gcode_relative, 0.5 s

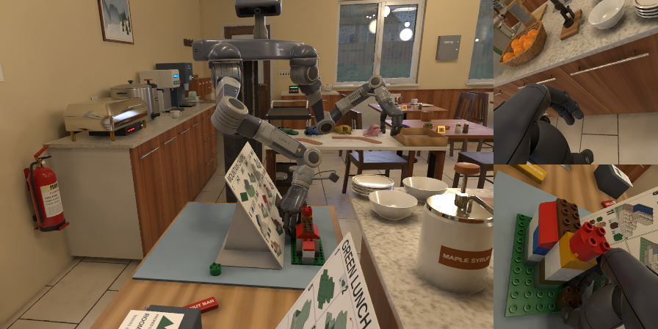R 497 -236 39, 0 0 -100, 30 -95 0, 23, tips 16 28 124, 24 67 125, 6 66 125, -10 43 56, -22 42 51. L 370 463 245, 0 0 -100, -97 24 -1, 42, tips 15 -18 124, 24 -75 126, 7 -75 125, -10 -40 66, -22 -40 59. Base. Camera 1182 -913 548, -78 56 -29, 59 81 -3

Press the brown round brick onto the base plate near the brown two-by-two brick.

T1 G91 G1 X0.2 Y-0.3 Z-12.8 A0.0 B0.0 C0.0 S8.8
T2 G91 G1 X-0.4 Y0.2 Z0.1
